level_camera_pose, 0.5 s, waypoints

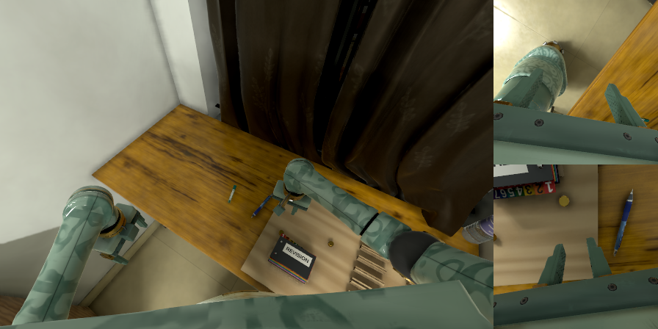R 140 690 328, 0 100 1, -91 0 41, 32. L -312 609 190, -1 100 0, 23 1 97, 91. Base. Camera 1540, 0 80 60, 100 0 0
R535673332500600501409500541032 L422652298499600500523501597091 B500500500

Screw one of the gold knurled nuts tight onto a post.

R531673321500600501400500498032
